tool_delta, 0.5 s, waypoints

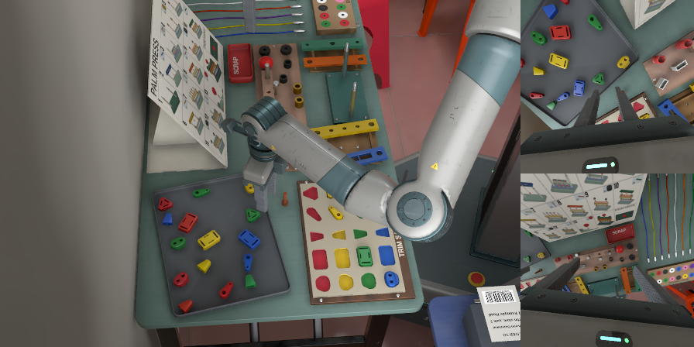R -17 1052 1276, 0 100 0, 32 0 95, 128. L -7 1241 870, 0 100 1, 37 -1 93, 38. Camera 2029, -1 80 60, 100 2 0

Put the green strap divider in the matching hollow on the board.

R500500500500500500500 L526478534500501498500
